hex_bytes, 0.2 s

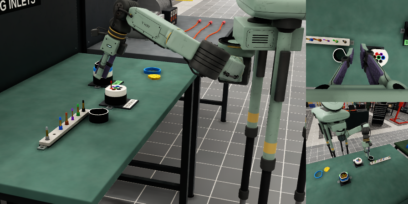R -175 464 1529, -38 92 10, 24 -1 97, 18. Base. Camera 1460, 1 35 94, 100 -2 0

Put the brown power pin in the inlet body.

85A5B18A8800800800D99800800800
